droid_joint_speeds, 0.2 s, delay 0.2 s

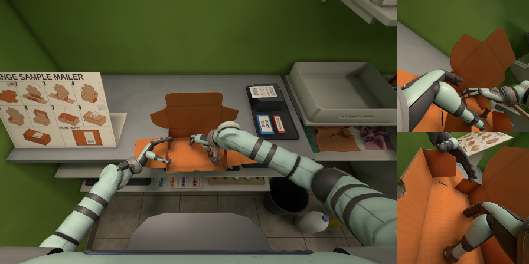R joints 34 25 -55 89 54 -58 19, 422 -9 893, 1 1 -100, 59 81 2, 81, tips 13 -5 102, 18 89 104, 3 90 105. L joints -3 24 -20 89 134 -40 -6, 385 108 958, 4 -100 -3, -100 -4 5, 81, tips 13 11 103, 18 -88 105, 3 -87 106. Torso joints 404. Base. Head 0 54. Camera 64 1 1526, 58 0 -82, 0 -100 0

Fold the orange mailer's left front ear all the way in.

[0.00, 0.00, 0.00, 0.01, 0.00, 0.00, 0.00, 0.16, 0.001, 0.001, 0.005, 0.000, 0.000, 0.000, 0.004, 0.001, 0.005, 0.02, -0.03, 0.03, -0.05, 0.03, -0.06, -0.06, 0.19, 0.006, -0.075, 0.016, 0.000, 0.056, 0.010, 0.010, 0.036, 0.004, 0.000, 0.000, 0.000, 0.00, 0.00, 0.00]
